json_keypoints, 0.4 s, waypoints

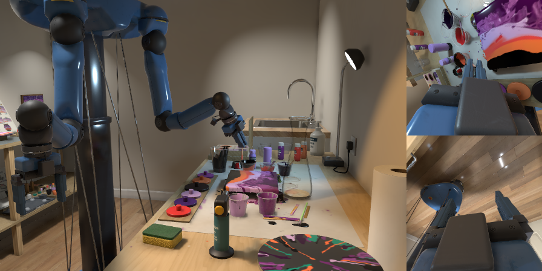R 363 -499 132, 0 0 -100, 1 -100 0, 94. L 482 334 171, 19 49 -85, -13 -85 -52, 9. Base. Camera 1161 -898 426, -58 80 -15, 81 59 -1
{"right": {"points": [362.7, -498.7, 251.9, 362.7, -441.6, 132.0, 363.3, -555.6, 131.9]}, "left": {"points": [458.7, 275.7, 272.8, 480.0, 322.2, 163.3, 483.6, 346.6, 178.2]}, "base": [0.0, 0.0, 0.000]}

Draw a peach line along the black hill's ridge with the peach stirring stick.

{"right": {"points": [362.7, -498.8, 251.8, 362.7, -441.7, 131.9, 363.3, -555.7, 131.7]}, "left": {"points": [492.7, 226.0, 253.6, 501.8, 300.0, 159.0, 495.6, 314.2, 171.6]}}
